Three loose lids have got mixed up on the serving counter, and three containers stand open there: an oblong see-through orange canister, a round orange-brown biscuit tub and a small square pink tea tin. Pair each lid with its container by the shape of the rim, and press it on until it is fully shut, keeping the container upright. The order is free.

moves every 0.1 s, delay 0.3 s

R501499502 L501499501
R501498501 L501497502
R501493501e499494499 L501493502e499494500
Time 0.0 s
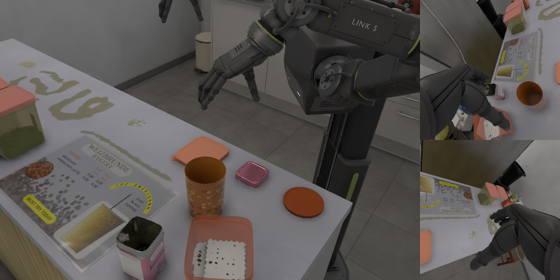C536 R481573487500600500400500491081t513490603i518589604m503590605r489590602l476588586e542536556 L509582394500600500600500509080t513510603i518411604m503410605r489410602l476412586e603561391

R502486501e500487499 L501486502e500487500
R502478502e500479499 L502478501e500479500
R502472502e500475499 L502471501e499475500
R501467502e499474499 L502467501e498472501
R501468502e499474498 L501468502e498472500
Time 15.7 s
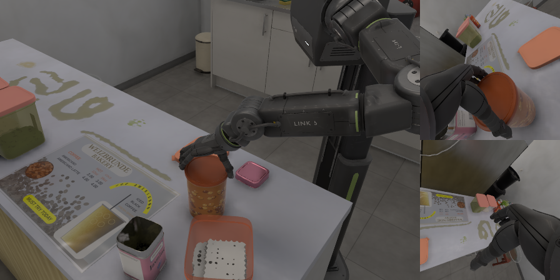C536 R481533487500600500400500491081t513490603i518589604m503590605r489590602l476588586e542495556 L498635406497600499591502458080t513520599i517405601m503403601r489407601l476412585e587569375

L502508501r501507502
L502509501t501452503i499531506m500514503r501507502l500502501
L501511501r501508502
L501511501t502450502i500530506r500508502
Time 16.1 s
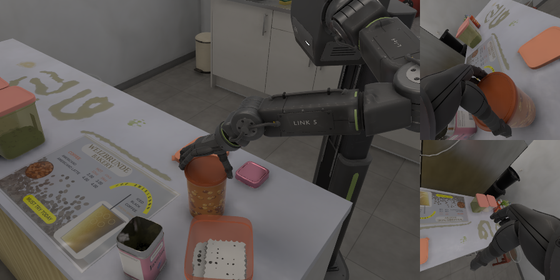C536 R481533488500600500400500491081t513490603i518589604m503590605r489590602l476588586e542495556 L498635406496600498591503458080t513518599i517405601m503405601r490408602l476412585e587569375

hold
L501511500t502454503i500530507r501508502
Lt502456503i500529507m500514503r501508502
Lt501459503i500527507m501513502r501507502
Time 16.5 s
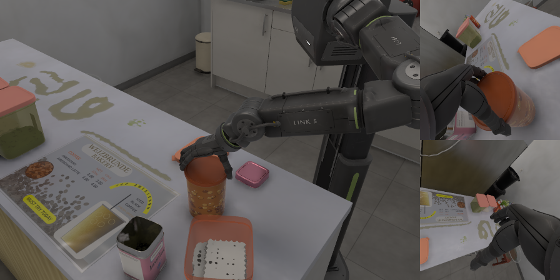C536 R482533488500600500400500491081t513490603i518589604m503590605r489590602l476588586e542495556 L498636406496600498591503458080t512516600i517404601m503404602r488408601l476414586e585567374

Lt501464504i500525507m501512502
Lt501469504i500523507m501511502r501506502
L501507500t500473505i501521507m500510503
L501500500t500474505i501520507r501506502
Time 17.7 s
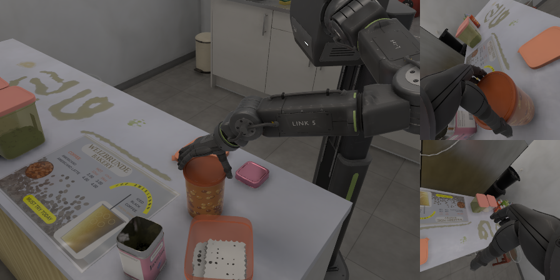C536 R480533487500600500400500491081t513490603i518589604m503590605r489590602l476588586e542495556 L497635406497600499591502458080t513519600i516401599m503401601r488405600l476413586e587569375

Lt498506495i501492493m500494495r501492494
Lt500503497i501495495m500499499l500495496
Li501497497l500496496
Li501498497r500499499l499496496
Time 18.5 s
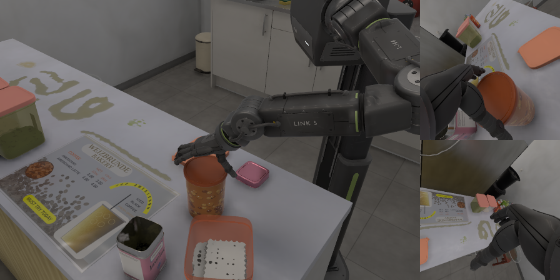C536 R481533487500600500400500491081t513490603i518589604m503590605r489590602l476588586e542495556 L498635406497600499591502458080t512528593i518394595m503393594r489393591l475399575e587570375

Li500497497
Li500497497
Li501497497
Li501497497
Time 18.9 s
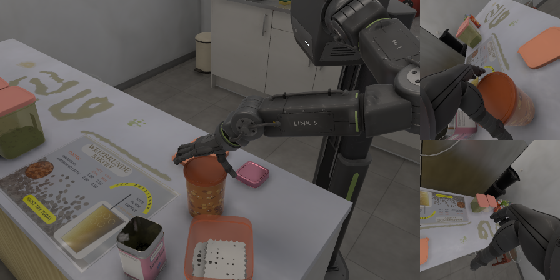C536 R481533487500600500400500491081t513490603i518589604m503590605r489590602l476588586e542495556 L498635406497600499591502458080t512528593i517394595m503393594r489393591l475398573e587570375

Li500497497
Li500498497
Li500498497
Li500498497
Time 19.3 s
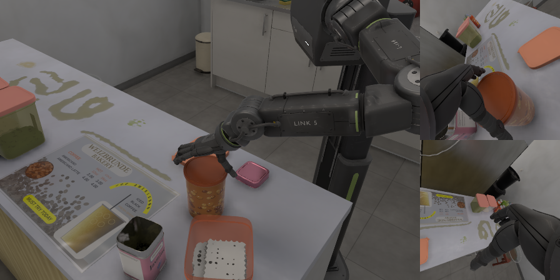C536 R481533487500600500400500491081t513490603i518589604m503590605r489590602l476588586e542495556 L498635406497600499591502458080t512528593i518394595m503393594r489393591l475398573e587570375

Li500497497
Li500497497
Li501497497
Li501497497
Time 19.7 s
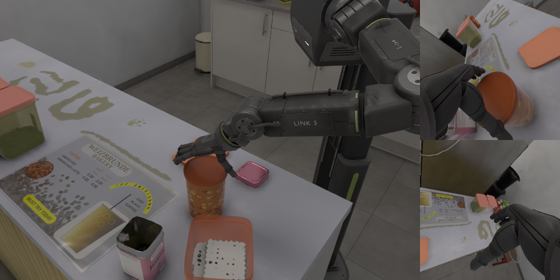C536 R481533487500600500400500491081t513490603i518589604m503590605r489590602l476588586e542495556 L498635406497600499591502458080t512528593i517394595m503393594r489393591l475398573e587570375

Li500497497
Li500497497
Li500497497
Li500497497
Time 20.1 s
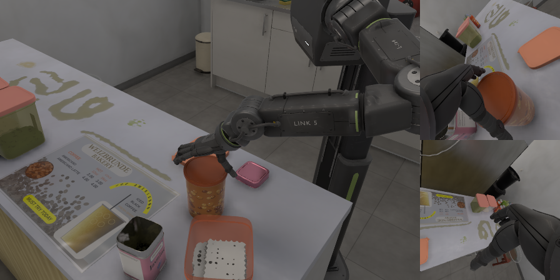C536 R481533487500600500400500491081t513490603i518589604m503590605r489590602l476588586e542495556 L498635406497600499591502458080t512528593i518394595m503393594r489393591l475398573e587570375

Li500498497
Li500498497
Li500498497
Li500497497
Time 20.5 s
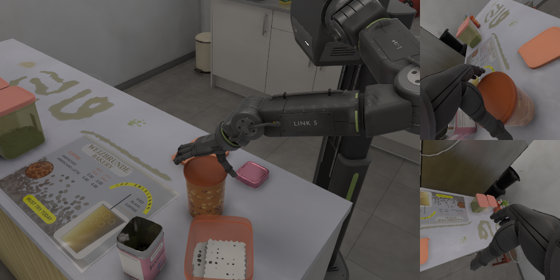C536 R481533487500600500400500491081t513490603i518589604m503590605r489590602l476588586e542495556 L498635406497600499591502458080t512528593i517394595m503393594r489393591l475398573e587570375

Li501497497
Li501497497
Li500497497
Li500497497
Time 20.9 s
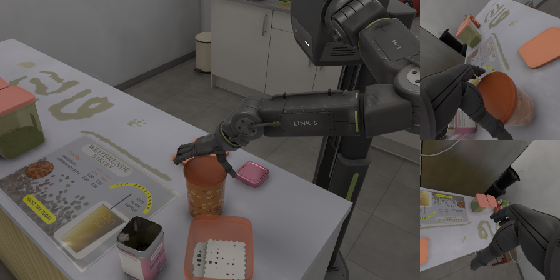C536 R481533487500600500400500491081t513490603i518589604m503590605r489590602l476588586e542495556 L498635406497600499591502458080t512528593i517394595m503393594r489393591l475398573e587570375

Li500497497
Li500497497
Li500497497
Li500497497
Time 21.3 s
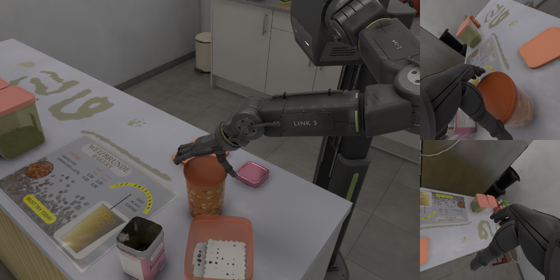C536 R481533487500600500400500491081t513490603i518589604m503590605r489590602l476588586e542495556 L498635406497600499591502458080t512528593i517394595m503393594r489393591l475398573e587570375

Li500497497
Li501498497
Li501498497
Li500498497
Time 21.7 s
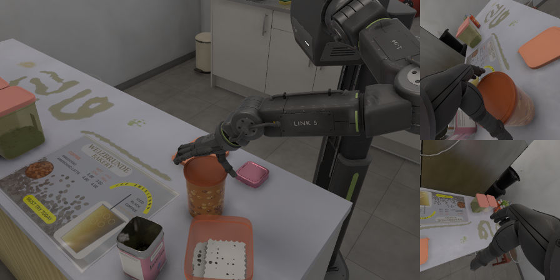C536 R481533487500600500400500491081t513490603i518589604m503590605r489590602l476588586e542495556 L498635406497600499591502458080t512528593i517394595m503393594r489393591l475398573e587570375

Li500497497
Li500497497
L502494502t500495504i500514507m500506504r500506504l501505505
L502484503t500490507m500511508r500511508l501510509
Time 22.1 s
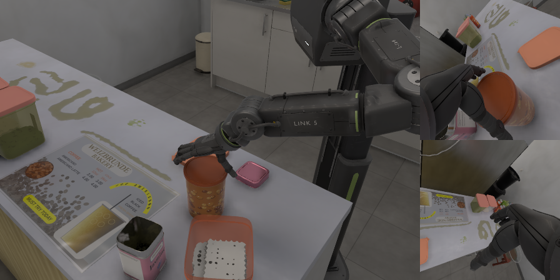C536 R481533487500600500400500491081t513490603i518589604m503590605r489590602l476588586e542495556 L498635406497600499591502458080t512528593i518394595m503393594r489393591l475398573e587570375

L503478513500502500500t500489507m500512508r500512508l501511509
L505479530500504500500t500492505m500505503r500505503l501504504
L511486546500507499500t500495503m500505503r500505503l500503502
L519492558501509499500m500501500
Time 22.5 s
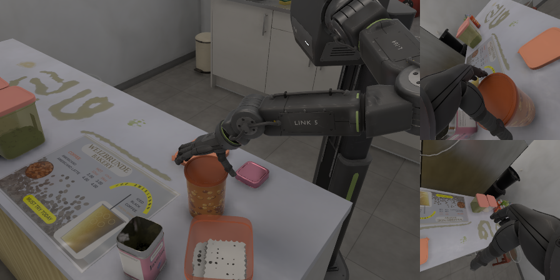C536 R481533487500600500400500491081t513490603i518589604m503590605r489590602l476588586e542495556 L498633406497600499591502458080t512521597i517409603m503401600r489400597l476405580e589572375

L529498560501510498500t501502499m500503501
L540502556501511498500t501499500m500501501
L548511546501511498500e517521502
L552524533501510499500t500498501e530532505
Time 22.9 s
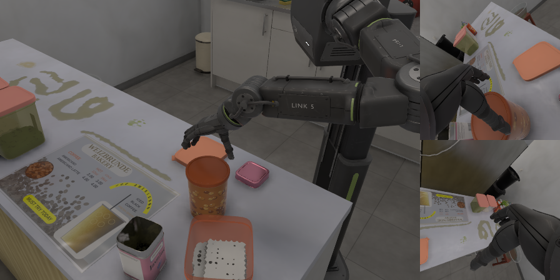C536 R481533487500600500400500491081t513490603i518589604m503590605r489590602l476588586e542495556 L501628420497600499587502451080t512515601i517411604m503406603r489407601l476409583e586567374

L551537520501508499500e537534508
L546546509501506499500
L538545502500505499500
L528537500
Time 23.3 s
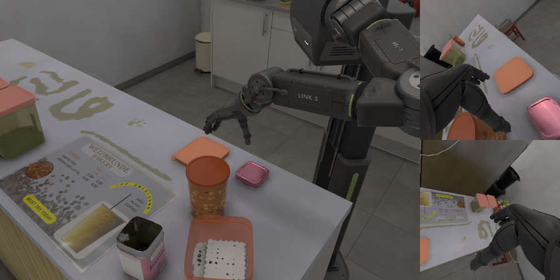C536 R481533488500600500400500491081t513490603i518589604m503590605r489590602l476588586e542495556 L516633435499600499581501441080t513514602i517411604m503407604r489407601l476410584e594576376

L519525499500502499500
hold
hold
hold
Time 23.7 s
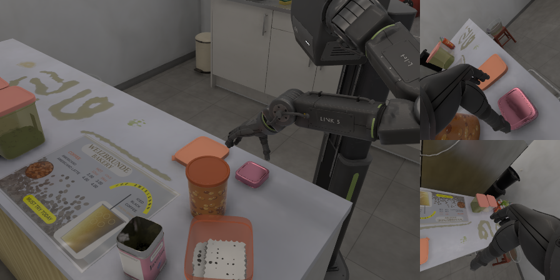C536 R481533487500600500400500491081t513490603i518589604m503590605r489590602l476588586e542495556 L528647436500600500577500437080t513514602i517411604m503407604r489407601l476410584e604583379

hold
L501508501
L501517501
L501525501
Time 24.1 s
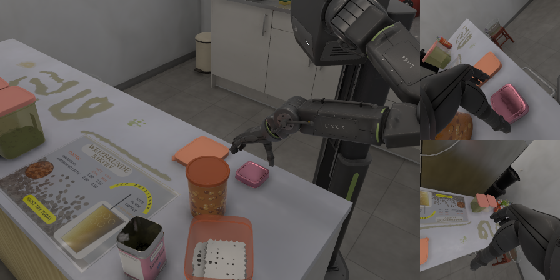C536 R481533487500600500400500491081t513490603i518589604m503590605r489590602l476588586e542495556 L530650435500600500577500436080t513514602i517411604m503407604r489407601l476410584e605583379

L500528501
L501527502
L501524502
L501519502
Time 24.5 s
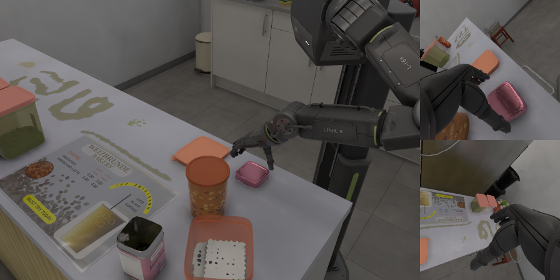C536 R481533487500600500400500491081t513490603i518589604m503590605r489590602l476588586e542495556 L530654435500600500577500436080t513514602i517411604m503407604r489407601l476410584e603584379

L501514501
L501508501
L501504501
hold
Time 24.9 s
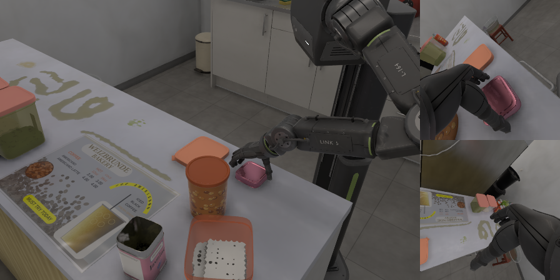C536 R481533487500600500400500491081t513490603i518589604m503590605r489590602l476588586e542495556 L530663436500600500577500436080t513514602i517411604m503407604r489407601l476410584e602591381

Lt500497501i500503501m500504501r500503501l500502502
Lt500491503i500505501m500509501r500509501l500506504
Lt500488503i500505501m500512501r500512501l501509505
Lt500498501i501498500m500498500r500505500l501505503
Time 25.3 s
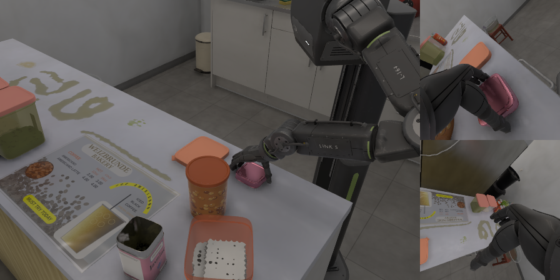C536 R481533487500600500400500491081t513490603i518589604m503590605r489590602l476588586e542495556 L530665436500600500577500436080t513514602i517411604m503407604r489407601l476410584e603591381

Lt500490502i500504501m500497500
Lt500478503i500511502m500500501
Lt501469503i499515503m500506501
Li499515502
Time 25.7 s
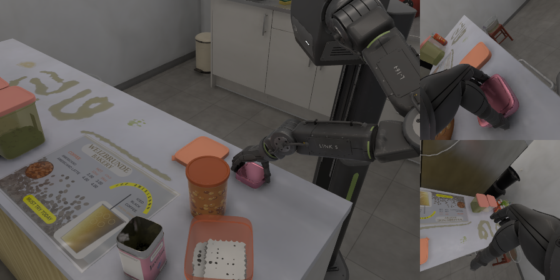C536 R481533487500600500400500491081t513490603i518589604m503590605r489590602l476588586e542495556 L530665436500600500577500436080t513510603i517415606m503416605r489418602l477417588e603591381

Lt502467503i499521501m500509500r500505500l500503502
Li499522501r500507501l500504502
hold
hold
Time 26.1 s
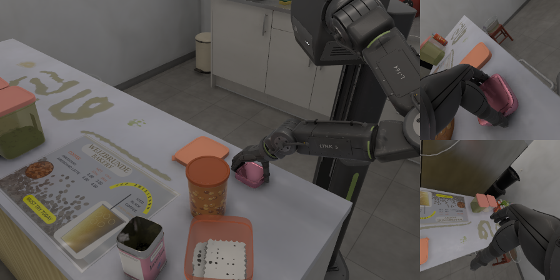C536 R481533487500600500400500491081t513490603i518589604m503590605r489590602l476588586e542495556 L530665436500600500577500436078t512506604i517415606m503415606r489415602l477417588e603591381

Lt502467502i500518501
Le505505503
Le514516510
Le523527519
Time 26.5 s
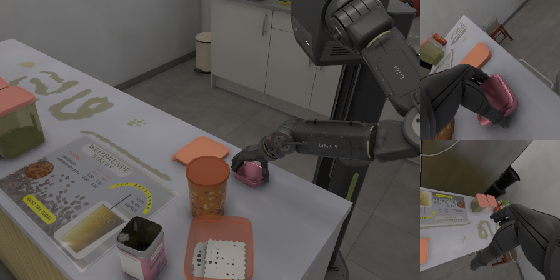C536 R481533488500600500400500491081t513490603i518589604m503590605r489590602l476588586e542495556 L529665436501600500577500436078t512508604i517418606m503417605r489417602l477420590e602591381

Le529535527
Le530539533
Le528542538
L501496501e522535535
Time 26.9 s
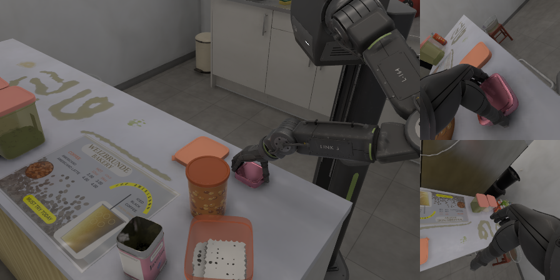C536 R481533487500600500400500491081t513490603i518589604m503590605r489590602l476588586e542495556 L529665436500600500577500436077t513507604i517417605m503416605r489417602l477421590e606595384

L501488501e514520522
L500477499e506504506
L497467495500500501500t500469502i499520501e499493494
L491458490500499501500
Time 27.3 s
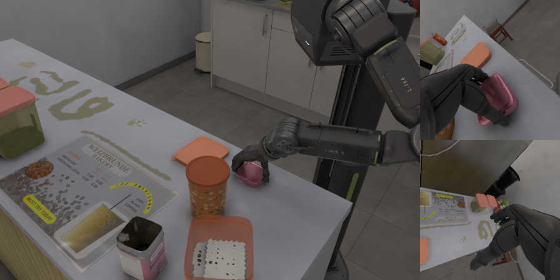C536 R481533488500600500400500491081t513490603i518589604m503590605r489590602l476588586e542495556 L529664436500600500577500436077t513507604i517417605m503416605r489417602l477421590e615608395

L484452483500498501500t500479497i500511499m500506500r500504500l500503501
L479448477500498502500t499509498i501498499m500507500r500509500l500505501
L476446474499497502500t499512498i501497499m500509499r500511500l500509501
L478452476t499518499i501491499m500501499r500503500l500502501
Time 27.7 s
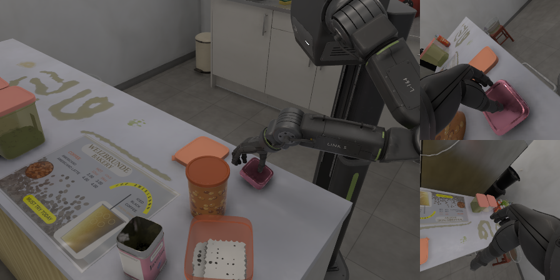C536 R481533487500600500400500491081t513490603i518589604m503590605r489590602l476588586e542495556 L528653433500600500577501437035t514478607i516436606m503424606r489422603l477421590e614606394

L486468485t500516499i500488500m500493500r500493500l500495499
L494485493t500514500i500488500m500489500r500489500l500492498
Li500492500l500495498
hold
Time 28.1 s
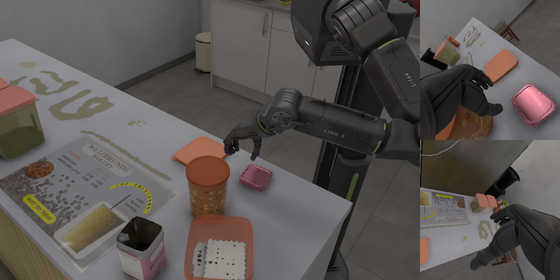C536 R481533487500600500400500491081t513490603i518589604m503590605r489590602l476588586e542495556 L520637425498600500579501439046t513489605i518431605m503430605r489430603l477426592e608601388

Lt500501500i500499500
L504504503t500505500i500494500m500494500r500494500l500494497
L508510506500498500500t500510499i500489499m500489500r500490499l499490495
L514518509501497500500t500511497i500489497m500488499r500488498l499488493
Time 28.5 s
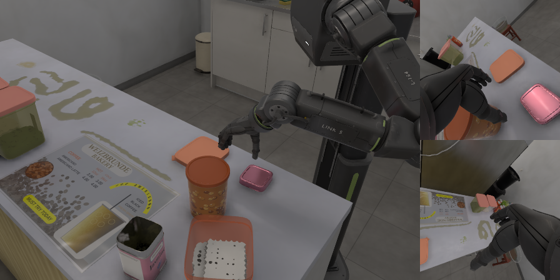C536 R481533487500600500400500491081t513490603i518589604m503590605r489590602l476588586e542495556 L519635424498600500579501439067t513501605i518421605m503421605r489421603l477421590e607601387

L518523512501497500500
L520526513501497500500l500496498
L521527514500496500500l500497498
L520528513500496500500
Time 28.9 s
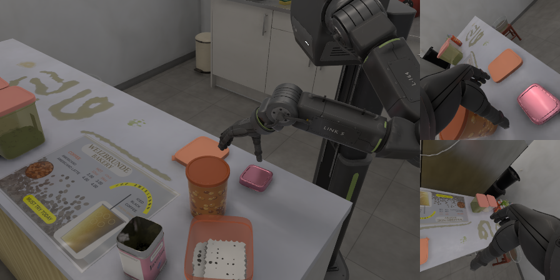C536 R481533487500600500400500491081t513490603i518589604m503590605r489590602l476588586e542495556 L521638425498600500581502441080t513512603i518410603m503409605r489409601l476412585e612603390

L519529512501496500500l500500499
L516527511l500501500
L512525508501498500500
L508524506500499500500
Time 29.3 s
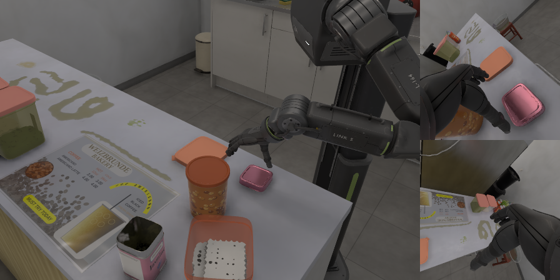C536 R481533488500600500400500491081t513490603i518589604m503590605r489590602l476588586e542495556 L528648429498600501583502444080t513513602i518408602m503407604r489407601l476408583e619606397

L505523503
L503522502
L502520501
L501517501
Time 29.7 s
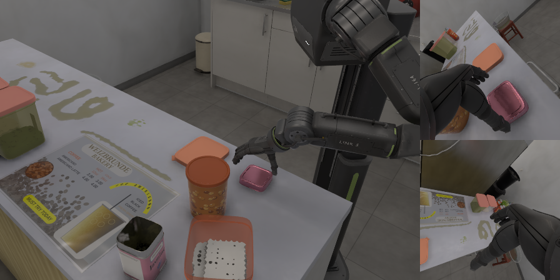C536 R481533487500600500400500491081t513490603i518589604m503590605r489590602l476588586e542495556 L531656432498600502584503446080t513513602i518408602m503407604r489407601l476410583e623608400

L500514501
L501510501
hold
hold
